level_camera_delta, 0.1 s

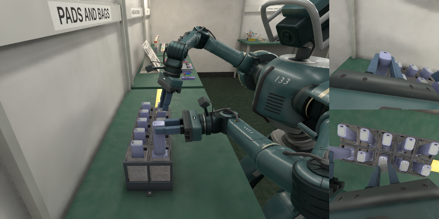R -10 327 679, -25 96 -11, -39 0 92, 22. L -22 320 515, -100 8 1, 1 1 100, 29. Base. Camera 1351, -1 45 89, 100 2 0

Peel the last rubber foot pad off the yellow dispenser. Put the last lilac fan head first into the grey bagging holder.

R498500484500505500494 L500539500500500500491 B500500500
